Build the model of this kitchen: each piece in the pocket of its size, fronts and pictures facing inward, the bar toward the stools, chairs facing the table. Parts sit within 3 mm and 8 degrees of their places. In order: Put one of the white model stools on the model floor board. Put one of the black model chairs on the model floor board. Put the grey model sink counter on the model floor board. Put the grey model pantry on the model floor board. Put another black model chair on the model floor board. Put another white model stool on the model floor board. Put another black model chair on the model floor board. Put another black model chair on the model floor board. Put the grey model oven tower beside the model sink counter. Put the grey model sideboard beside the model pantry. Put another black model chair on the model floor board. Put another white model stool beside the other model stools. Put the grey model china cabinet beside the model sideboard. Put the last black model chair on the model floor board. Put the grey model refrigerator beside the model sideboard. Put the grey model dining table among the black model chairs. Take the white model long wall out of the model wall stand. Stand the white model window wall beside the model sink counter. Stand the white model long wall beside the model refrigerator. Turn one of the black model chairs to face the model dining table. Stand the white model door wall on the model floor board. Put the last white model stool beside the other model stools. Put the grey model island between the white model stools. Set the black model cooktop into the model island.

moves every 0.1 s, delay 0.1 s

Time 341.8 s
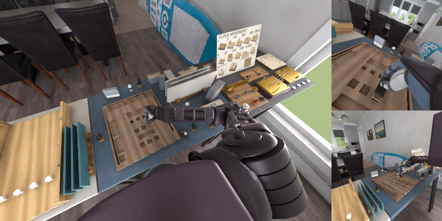C558 R474634320466594491457493590001t513532604i519547606m505546605r492535547l482535543e567599301 E475558

R500504499502494502500
R500505499
R500505499
R499504500
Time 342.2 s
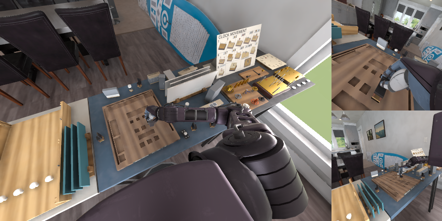C558 R474636320464593491451490586001t513532604i519547606m505546605r492535547l482535543e570598301 E475558

R499503500
R499503500
hold
hold
